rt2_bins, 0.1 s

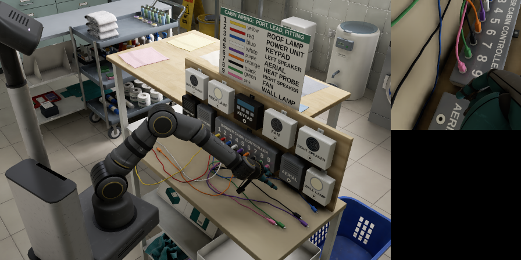R 500 -373 98, 41 -62 -67, 79 61 -8, 49, tips 12 -3 104, 12 82 105, 6 36 62. Base. Camera -547 -762 1054, 68 48 -56, 57 -82 -1

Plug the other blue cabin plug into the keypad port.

0 126 106 124 126 127 119 88 128 128 128 128 128 128 128 128 128 128 128 128
